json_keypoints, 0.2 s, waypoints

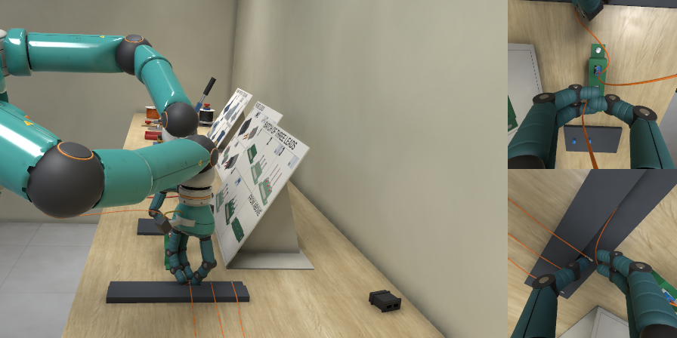R 508 -144 20, 1 0 -100, -65 76 -1, 10, tips 0 -14 146, 12 13 147, -12 13 146. L 483 -6 61, 1 0 -100, -100 1 -1, 0, tips 0 2 126, 12 1 129, -12 1 129. Base. Camera 421 -1020 435, 21 95 -22, 98 -19 9
{"right": {"points": [506.4, -143.9, 140.4, 517.6, -155.1, 20.5, 497.9, -132.1, 20.4], "thumb": [0.0, -14.2, 145.8], "index": [11.5, 13.3, 146.8], "middle": [-11.5, 13.2, 146.3]}, "left": {"points": [481.6, -5.9, 181.2, 472.7, -5.8, 61.1, 492.7, -6.0, 61.3], "thumb": [0.0, 2.3, 125.8], "index": [11.5, 1.5, 129.2], "middle": [-11.5, 0.7, 129.0]}, "base": [0.0, 0.0, 0.000]}

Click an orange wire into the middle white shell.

{"right": {"points": [507.7, -143.9, 139.8, 518.8, -155.1, 19.8, 499.1, -132.1, 19.7], "thumb": [0.0, -14.3, 145.8], "index": [11.5, 13.7, 145.9]}, "left": {"points": [480.8, -4.1, 165.3, 471.5, -3.5, 45.2, 491.5, -3.7, 45.4], "thumb": [0.0, -8.4, 120.4], "index": [11.5, 11.0, 123.3], "middle": [-11.5, 9.9, 123.3]}, "base": [0.1, 0.1, 0.000]}
